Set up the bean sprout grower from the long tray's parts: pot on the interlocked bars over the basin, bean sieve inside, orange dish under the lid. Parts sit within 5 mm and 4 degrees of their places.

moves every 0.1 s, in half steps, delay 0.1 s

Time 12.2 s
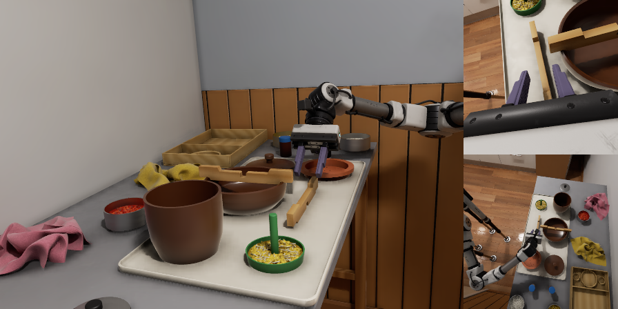C515 R537576472470566431409500541040e641563534

hold
hold
R498522504
R498542506502500500500
R500548504
R500542502
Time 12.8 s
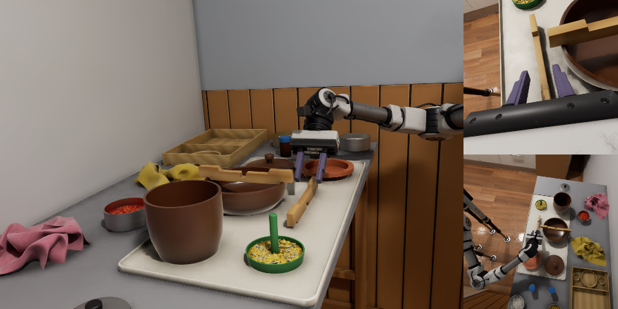C515 R537582473470567432408500540040e642566532

R500534500
R500526500
R500514500
hold
R500500500
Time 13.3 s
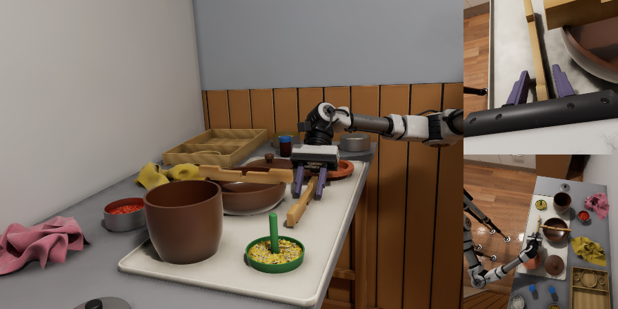C515 R537589473470567432408500540040e643568531

R500500500500500500460
hold
hold
hold
hold
hold
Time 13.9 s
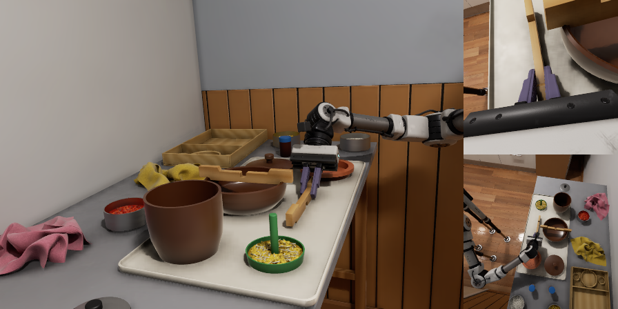C515 R537589473470567432408500540013e643568531

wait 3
R500476500
R500448500
R502424500
R502410500
R500402500500498500500
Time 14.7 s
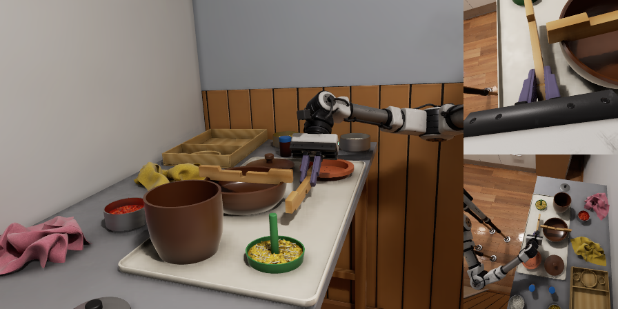C515 R538577473470567432408499540013e641561534

R498404502
R486424507
R469450512
R440474522
R418490531
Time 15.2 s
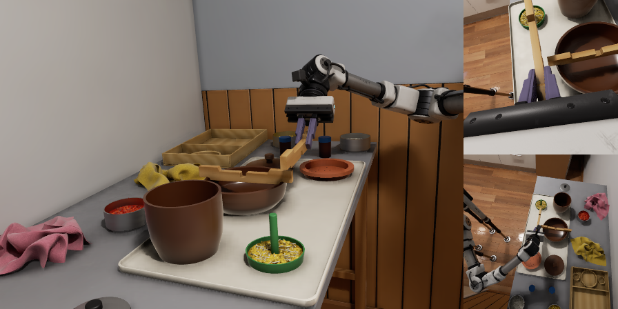C515 R533557475471567432408500539013e631549536

R408506534
R407518536
R418528533
R430536527
R451538519
